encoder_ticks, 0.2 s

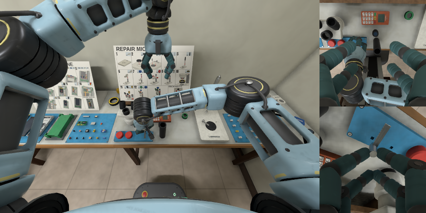R joints 89 6 -104 99 -107 71 158, 410 86 863, 23 13 -97, -49 87 0, 6, tips 19 -10 131, 19 12 131, -19 6 130, -19 -5 130. L joints 115 7 -90 64 -68 103 -31, 494 5 1135, 0 0 -100, 0 -100 0, 45, tips 19 31 131, 19 -30 131, -19 -30 131, -19 30 131. Torso joints 671. Base. Head 0 50. Camera 132 0 1367, 64 0 -77, 0 -100 0
3064,2120,870,3176,825,2851,3843,6,19,-10,131,19,12,131,-19,6,130,-19,-5,130,3362,2133,1020,2781,1272,3224,1701,45,19,31,131,19,-30,131,-19,-30,131,-19,30,131,671,0,0,2048,2047,2616

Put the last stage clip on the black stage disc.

3122,2144,933,3219,890,2916,3864,0,19,-1,126,19,-3,124,-19,-8,123,-19,8,123,3358,2137,1018,2790,1270,3218,1705,45,19,31,131,19,-31,131,-19,-31,131,-19,31,131,676,0,0,2048,2046,2616
